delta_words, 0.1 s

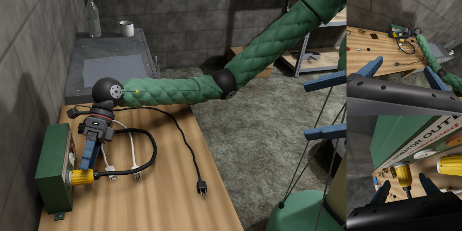R -227 568 570, -21 63 -75, -12 74 66, 77. L 252 307 454, -79 50 35, 26 -24 93, 110. Camera 1479, 0 58 82, 100 0 0

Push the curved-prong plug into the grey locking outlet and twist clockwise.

R right 11 up 27 away 20 tipaway 6 tipleft 1 open 7 L right 0 tipaway 0
